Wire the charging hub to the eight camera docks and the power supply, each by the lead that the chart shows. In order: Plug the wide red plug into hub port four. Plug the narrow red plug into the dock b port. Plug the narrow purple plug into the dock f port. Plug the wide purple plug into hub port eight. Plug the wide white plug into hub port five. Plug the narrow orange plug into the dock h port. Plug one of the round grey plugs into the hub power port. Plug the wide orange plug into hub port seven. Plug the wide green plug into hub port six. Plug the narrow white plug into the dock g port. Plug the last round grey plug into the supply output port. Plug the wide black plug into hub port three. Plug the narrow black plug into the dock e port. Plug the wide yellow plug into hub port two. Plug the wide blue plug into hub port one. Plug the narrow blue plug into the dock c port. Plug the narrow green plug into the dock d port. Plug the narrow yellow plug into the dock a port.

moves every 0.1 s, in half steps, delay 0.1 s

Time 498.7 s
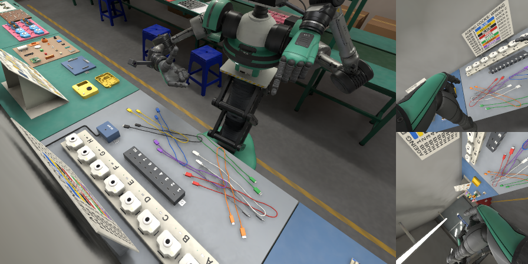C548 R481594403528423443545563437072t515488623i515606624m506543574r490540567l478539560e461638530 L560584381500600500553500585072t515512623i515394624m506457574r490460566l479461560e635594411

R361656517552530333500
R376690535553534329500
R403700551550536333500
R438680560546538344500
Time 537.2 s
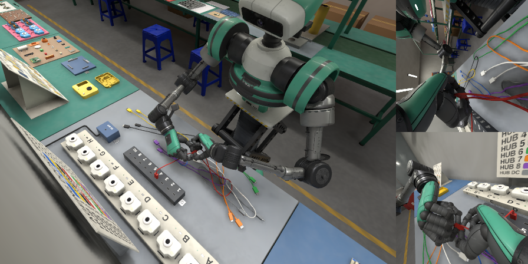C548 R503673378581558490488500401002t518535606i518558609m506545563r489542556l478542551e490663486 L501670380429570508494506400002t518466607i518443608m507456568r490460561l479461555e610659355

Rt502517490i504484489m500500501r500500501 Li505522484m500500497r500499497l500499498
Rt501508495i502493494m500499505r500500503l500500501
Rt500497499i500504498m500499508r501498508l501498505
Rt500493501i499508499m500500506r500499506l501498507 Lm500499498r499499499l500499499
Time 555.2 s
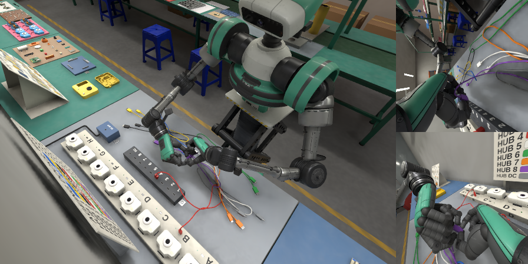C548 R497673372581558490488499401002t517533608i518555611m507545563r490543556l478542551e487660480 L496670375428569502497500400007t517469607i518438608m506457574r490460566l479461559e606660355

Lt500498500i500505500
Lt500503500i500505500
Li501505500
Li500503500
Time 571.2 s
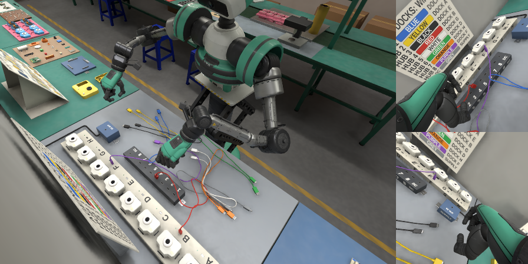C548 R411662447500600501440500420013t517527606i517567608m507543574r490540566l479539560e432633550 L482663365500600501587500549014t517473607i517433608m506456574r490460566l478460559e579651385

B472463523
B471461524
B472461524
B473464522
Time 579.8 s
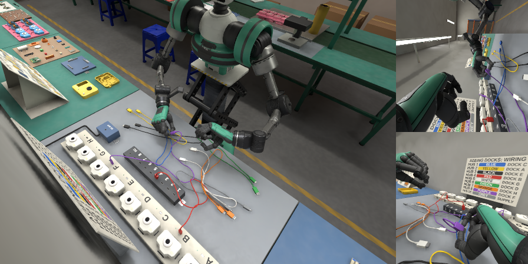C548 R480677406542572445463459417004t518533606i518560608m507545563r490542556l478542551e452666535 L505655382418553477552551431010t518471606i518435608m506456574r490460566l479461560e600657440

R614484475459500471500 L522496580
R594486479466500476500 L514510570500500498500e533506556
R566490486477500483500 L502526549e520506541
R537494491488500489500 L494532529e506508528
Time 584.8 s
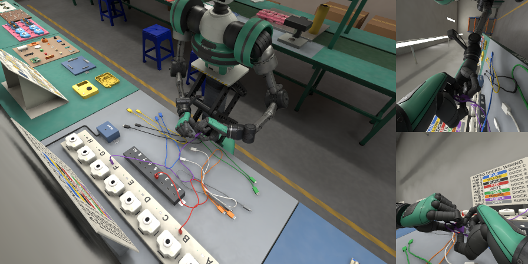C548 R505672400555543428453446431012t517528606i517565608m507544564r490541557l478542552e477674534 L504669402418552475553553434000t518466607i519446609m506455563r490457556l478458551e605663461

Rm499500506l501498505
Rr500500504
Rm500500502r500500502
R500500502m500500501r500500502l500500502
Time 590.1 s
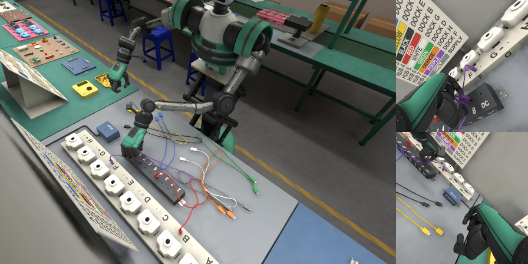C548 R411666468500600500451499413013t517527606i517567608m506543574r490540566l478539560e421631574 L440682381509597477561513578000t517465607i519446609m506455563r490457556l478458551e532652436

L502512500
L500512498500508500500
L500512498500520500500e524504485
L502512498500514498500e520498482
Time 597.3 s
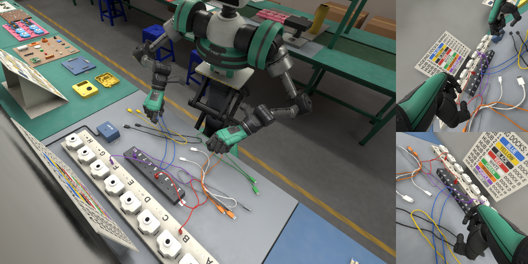C548 R467671421500600500472500404013t517527606i517567608m506543574r490540566l478539560e436648515 L523660371465589471591540513011t518472606i517435608m506457574r490460566l478461559e622652439

R605516441500494500500e554512418 L516496471469542520500
R603522440498494500500e561512423 L514494472469544520500
R598534445498494500500 L514494470469546522500
R584550452 L517494469467546522500
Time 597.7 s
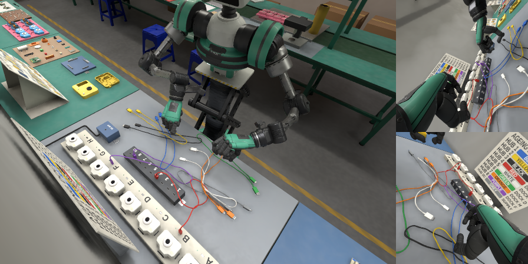C548 R485674411500600501476501403013t517527606i517567608m506543574r490540566l478539560e444649502 L525659366447578467585550482011t518472606i517435608m506457574r490460566l478461559e619654439

R568560461 L516496471467546522500
R547554473 L514494472469544520500
R528538485 L514494474473540519500
R511520494 L510496480479530514500
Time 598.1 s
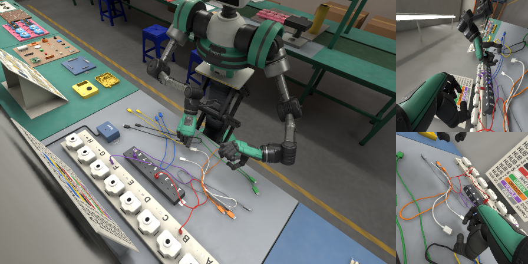C548 R499684402500600501478501402013t517527606i517567608m506543574r490540566l478539560e455652494 L528657360426561472565554446011t518472606i517435608m506457574r490460566l478461559e609655432

L506498489486518509500
L503498497493508503500
R500500502
hold
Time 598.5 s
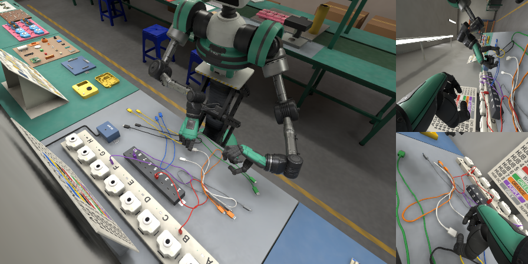C548 R501687402500600500478500403013t517527606i517567608m506543574r490540566l478539560e457653494 L529656357418552477552551432011t518472606i517435608m506457574r490460566l478461559e604653426

L500500500500500500500
hold
hold
R498512502
R498526502
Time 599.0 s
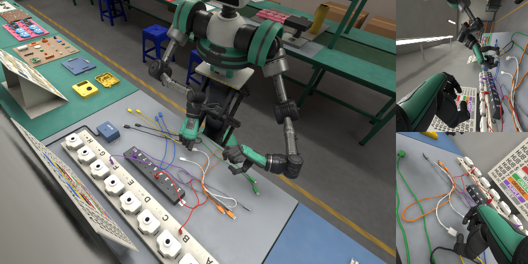C548 R501687402500600500478500403013t517527606i517567608m506543574r490540566l478539560e457653495 L529656357418552477552551431011t518472606i517435608m506457574r490460566l478461559e604652426

R496538501
R496540501
R498536502
R500528502500502502500
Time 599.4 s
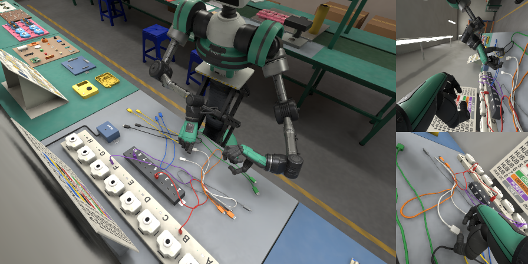C548 R500694402500600500478500402013t517527606i517567608m506543574r490540566l478539560e457655496 L529656357418553477552551431011t518472606i517435608m506457574r490460566l478461559e604652426

R500518500
R500512500500500500500
R500508500
hold
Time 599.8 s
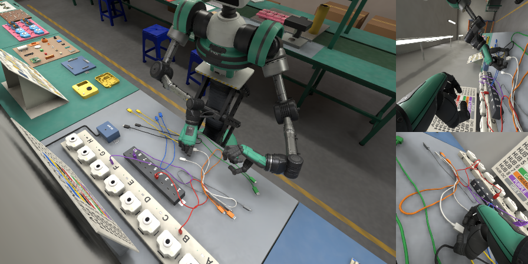C548 R500698402500600500477500403013t517527606i517567607m506543574r490540566l478539560e458656497 L529656357418553477552551431011t518472606i517435608m506457574r490460566l478461559e604652426

hold
R500506502t500504500i500496501
hold
Rt500504500i500496501
Rt500503500i500496501
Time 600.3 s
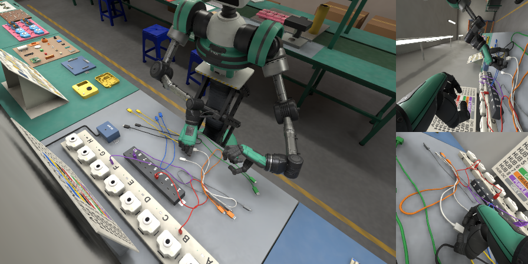C548 R500698402500600500477500403010t517529606i518564607m506543574r490540566l478539560e458656497 L529656357418553477552551431011t518472606i517435608m506457574r490460566l478461559e604652426

Rt500503500i500496501
Rt500503500i500495500
Rt500503500i500495500
Rt500499500i500499500
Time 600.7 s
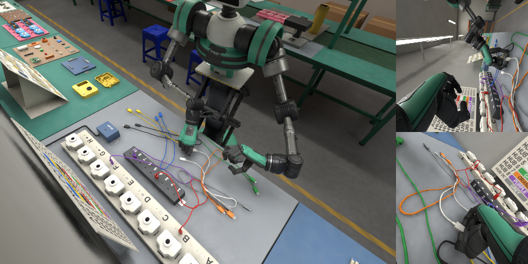C548 R500698402500600499477499403005t517532606i518561607m506543574r490540566l478539560e458656497 L529656357418553477552551431011t518472606i517435608m506457574r490460566l478461559e604652426

Rt501502499i501497499m500500499r500500499l500500499
Rt501505498i501495498m500500497r500500497l501500497
Rt501506498i501494498m500500497
Rm500500497r500500497l501501497
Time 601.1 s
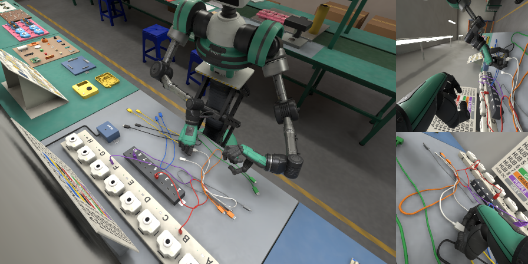C548 R500698402500600499477499403004t518533606i519560607m506543573r490540565l479539558e458656497 L529656357418553477552551431011t518472606i517435608m506457574r490460566l478461559e604652426

Ri501494498m500500497r500500497
Rm500500497r500500497l500500498
Rm500500497r500500497l500500498
Rt500507497i501492497m500500497l500500498
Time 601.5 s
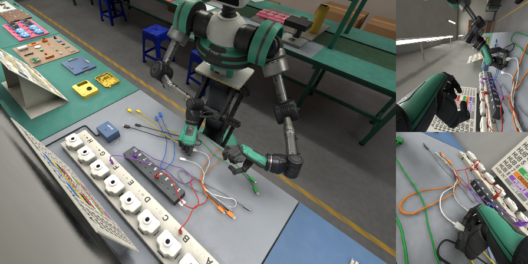C548 R500698402500600499477499403004t518533606i518560607m506543569r490540561l479540555e458656497 L529656357418553477552551431011t518472606i517435608m506457574r490460566l478461559e604652426

R500500502t501513493i502487493m500500497r500501498l500501498e495494497
R500490502500500500500t502517490i503483490m500501498r500501498
R502470500495500495500m500501498r500501498l500501498
R507448497486500489500t502518490i504482490r500501498
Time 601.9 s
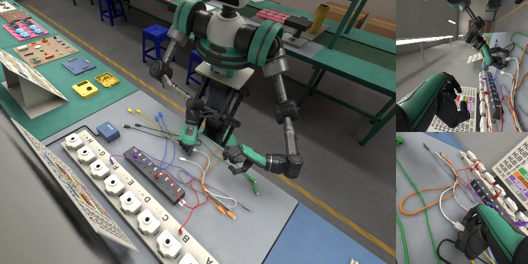C548 R500697402500600500477500403004t518533606i518560607m506544565r490541558l478541553e457655497 L529656357418553477552551431011t518472606i517435608m506457574r490460566l478461559e604652426

R511436494474502478500m500501498l500501499
R514438491464502470500r500501499
R519452490457502464500 L496498509
R523464487453502463500 L493496521
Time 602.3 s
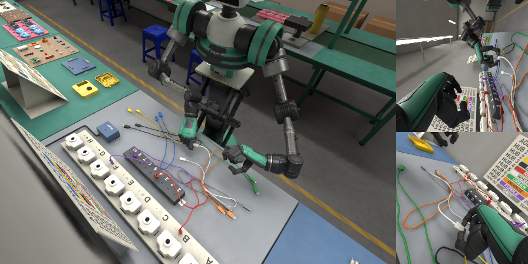C548 R502686400513598484476487404004t518533607i518559608m506545563r490542556l478542551e454657501 L529656357418553477552551431011t518472606i517435608m506457574r490460566l478461559e604652426

R524474485453502463500 L486494544
R526478485455502464500e517534553 L482490566
R525480487455502464500 L474488593
R525478487453502461500 L469486606
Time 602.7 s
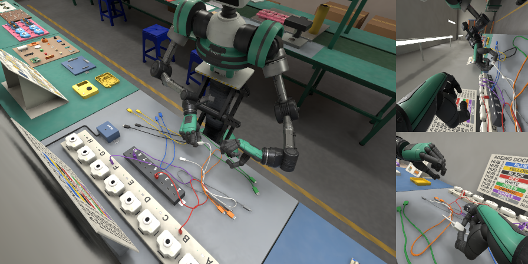C548 R508679396535582455469465412004t518533607i518559608m506545562r490542556l478542551e456663512 L527655365418553477552551431011t518472606i517435608m506457574r490460566l478461559e607656431

R525478487453502461500 L468496604500502498500
R523480487456502466500 L471508586
R519486490467502474500 L479524561
R512494492479502483500 L485534540
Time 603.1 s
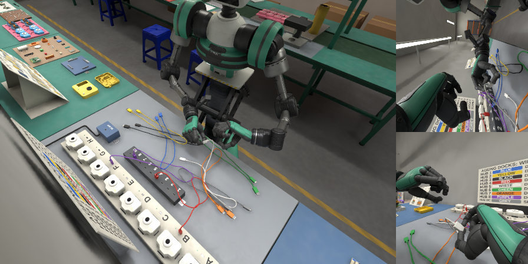C548 R513674393552554434458449425004t518533607i518559608m506545562r490542556l478542551e469672521 L521654384419553477552550431011t518472606i517435608m506457574r490460566l478461559e612662444

R505498497490502492500 L489532524
L493524513
L497512505
hold
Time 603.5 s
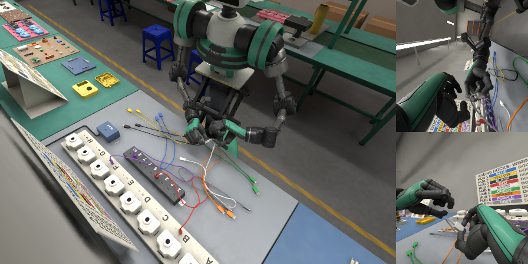C548 R515672392555543428453445431004t518533607i518559608m506545562r490542556l478542551e478674523 L518660390418553478552551431011t518472606i517435608m506457574r490460566l478461559e612664450

hold
hold
hold
hold
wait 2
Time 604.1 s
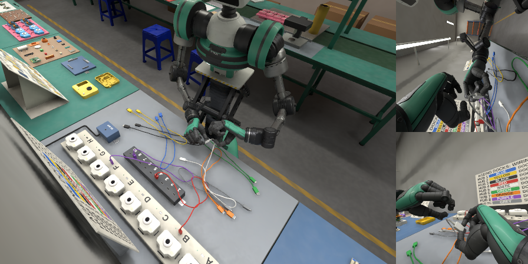C548 R515672392555543428453445431004t518533607i518559608m506545562r490542556l478542551e478674524 L518660391418553478552551431011t518472606i517435608m506457574r490460566l478461559e612664450

hold
L496506501502500500500
L491516504504500499500
L484526507509500496500e500500498
L482530508509500496500
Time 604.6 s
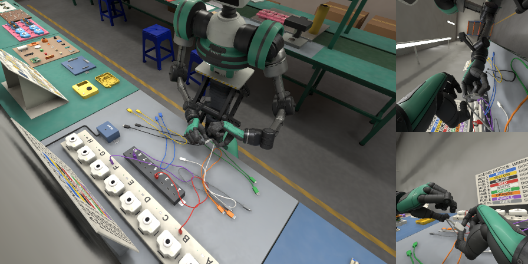C548 R515672392555543428453445431004t518533607i518559608m506545562r490542556l478542551e478674523 L516663391419555479552552433011t518472606i517435608m506457574r490460566l478461559e612665450

L484528509507500497500
L486524507504500499500t500499500
L491520506
Ri504482488r499501499 L493514505
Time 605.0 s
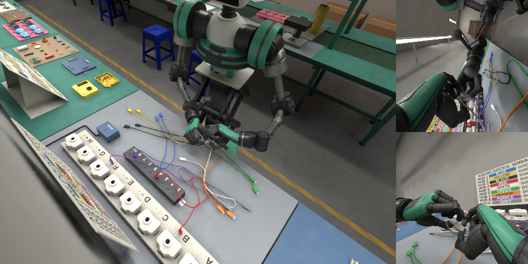C548 R515672392555543428453445431004t518533607i518559608m506545562r490542556l478542551e478674523 L514668393420557482553554435010t517471606i517435608m506457574r490460566l478461559e610665450

L497508503
hold
hold
hold
Lt500498500i500503500
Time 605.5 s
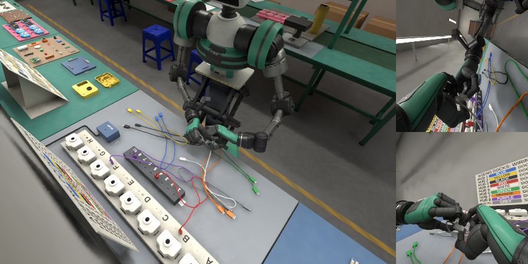C548 R515672392555543428453445431004t518533607i518559608m506545562r490543556l478542551e478674523 L513670393420557482553554435010t517471606i517435608m506457574r490460566l478461559e610666450

Lt500496500i500505500
Lt500496500
Lt500497500i500505500
Li501505500
Lt501503500i501505500
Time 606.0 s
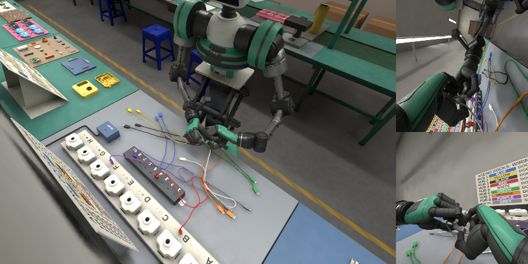C548 R515672392555543428453445431004t518533607i518559608m506545562r490543556l478542551e478674523 L513670393420557482553554435003t517467606i518441608m506457574r490460566l478461559e610666450

Li501505500
Li500505500
Lt500501500i500505499
R500498500 Lt500494498i501504497m500500499r500500499
